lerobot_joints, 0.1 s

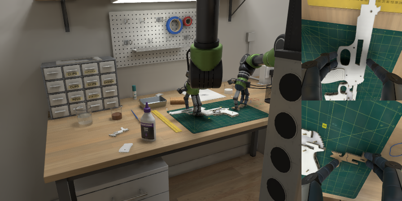R joints 10 22 54 31 -102 52, 546 -242 27, 1 0 -100, 47 -88 0, 62, tips 0 -40 145, 12 37 146, -12 41 147. L joints -24 4 83 -23 -54 -143, 520 65 47, -1 1 -100, 100 10 -1, 67, tips 0 43 145, 12 -42 147, -12 -41 147. Torso joints 707. Base. Camera -517 546 491, 92 -23 -32, -26 -96 -5
{"right_j1.pos": 9.5, "right_j2.pos": 22.4, "right_j3.pos": 54.4, "right_j4.pos": 31.4, "right_j5.pos": -101.7, "right_j6.pos": 51.5, "right_grip.pos": 49, "right_thumb_x.pos": 0.0, "right_thumb_y.pos": -39.9, "right_thumb_z.pos": 144.8, "right_index_x.pos": 11.5, "right_index_y.pos": 37.5, "right_index_z.pos": 146.4, "right_middle_x.pos": -11.5, "right_middle_y.pos": 41.3, "right_middle_z.pos": 146.7, "left_j1.pos": -23.9, "left_j2.pos": 4.3, "left_j3.pos": 82.6, "left_j4.pos": -23.4, "left_j5.pos": -54.0, "left_j6.pos": -142.5, "left_grip.pos": 53, "left_thumb_x.pos": 0.0, "left_thumb_y.pos": 43.4, "left_thumb_z.pos": 145.3, "left_index_x.pos": 11.5, "left_index_y.pos": -41.6, "left_index_z.pos": 146.8, "left_middle_x.pos": -11.5, "left_middle_y.pos": -40.6, "left_middle_z.pos": 146.9, "t1.pos": 707.1, "forward.pos": 0.0, "left.pos": 0.0, "turn_left.pos": 0.0}

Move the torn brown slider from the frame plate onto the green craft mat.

{"right_j1.pos": 9.5, "right_j2.pos": 22.7, "right_j3.pos": 53.6, "right_j4.pos": 31.2, "right_j5.pos": -101.1, "right_j6.pos": 51.2, "right_grip.pos": 38, "right_thumb_x.pos": 0.0, "right_thumb_y.pos": -32.9, "right_thumb_z.pos": 144.8, "right_index_x.pos": 11.5, "right_index_y.pos": 34.5, "right_index_z.pos": 146.3, "right_middle_x.pos": -11.5, "right_middle_y.pos": 34.4, "right_middle_z.pos": 146.7, "left_j1.pos": -23.9, "left_j2.pos": 4.3, "left_j3.pos": 82.7, "left_j4.pos": -23.4, "left_j5.pos": -54.0, "left_j6.pos": -142.5, "left_grip.pos": 42, "left_thumb_x.pos": 0.0, "left_thumb_y.pos": 33.0, "left_thumb_z.pos": 144.5, "left_index_x.pos": 11.5, "left_index_y.pos": -32.9, "left_index_z.pos": 146.5, "left_middle_x.pos": -11.5, "left_middle_y.pos": -30.8, "left_middle_z.pos": 146.0, "t1.pos": 707.1, "forward.pos": -0.1, "left.pos": 0.1, "turn_left.pos": 0.0}
